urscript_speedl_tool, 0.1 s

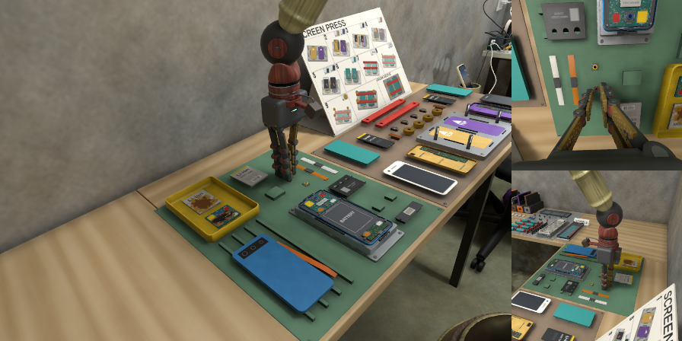R 36 417 678, 0 100 0, -74 0 -67, 15. Camera 437, -5 52 85, 100 9 0

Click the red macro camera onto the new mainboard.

speedl(in_tool([0.000, 0.000, 0.000, 0.00, 0.00, 0.00]), a=5)
rq_move(237)
